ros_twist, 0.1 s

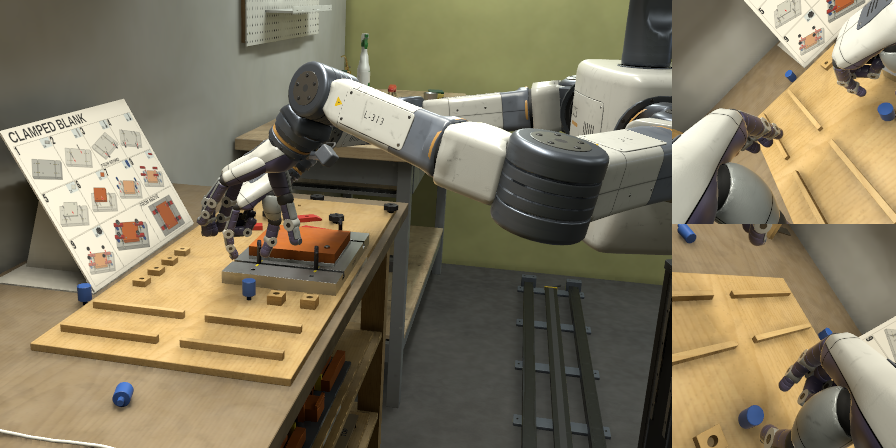R 651 52 96, 4 2 -100, 91 41 5, 21, tips 15 22 125, 15 72 125, 7 44 74, -10 40 66, -21 39 60. L 622 206 177, 1 0 -100, -94 34 -1, 96, tips 15 13 123, 21 -106 124, 4 -107 125, -13 -107 122, -28 -105 102. Base. Camera 493 1222 494, 2 -96 -29, -100 -3 3

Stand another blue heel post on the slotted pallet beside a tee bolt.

right_twist: {linear: {x: 0.001, y: -0.003, z: -0.004}, angular: {x: 0.00, y: 0.00, z: 0.00}}
right_gripper: {position: 0.021}
right_thumb: {thumb_x: 0.000, thumb_y: 0.000, thumb_z: 0.000}
right_index: {index_x: 0.000, index_y: 0.000, index_z: 0.000}
right_middle: {middle_x: 0.000, middle_y: 0.000, middle_z: 0.000}
right_ring: {ring_x: 0.000, ring_y: 0.000, ring_z: 0.000}
right_little: {little_x: 0.000, little_y: 0.000, little_z: 0.000}
left_twist: {linear: {x: 0.000, y: 0.000, z: 0.000}, angular: {x: 0.00, y: 0.00, z: 0.00}}
left_gripper: {position: 0.096}
left_thumb: {thumb_x: 0.000, thumb_y: 0.000, thumb_z: 0.000}
left_index: {index_x: 0.000, index_y: 0.000, index_z: 0.000}
left_middle: {middle_x: 0.000, middle_y: 0.000, middle_z: 0.000}
left_ring: {ring_x: 0.000, ring_y: 0.000, ring_z: 0.000}
left_little: {little_x: 0.000, little_y: 0.000, little_z: 0.000}
cmd_vel: {linear: {x: 0.000, y: 0.000}, angular: {z: 0.00}}
